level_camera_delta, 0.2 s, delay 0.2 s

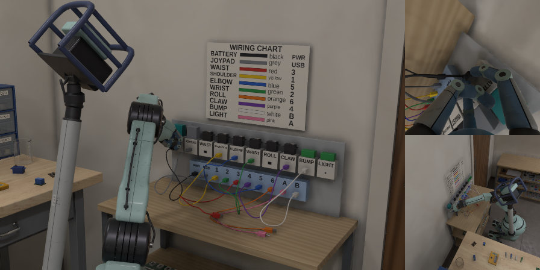R -111 483 1932, 34 77 54, 41 -64 65, 21, tips 0 28 100, 12 -3 140, -14 -6 141. Base. Camera 652, 0 22 98, 100 -1 0

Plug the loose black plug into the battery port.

R499501499500500500484t500500500i482502492m518503493 B500500500
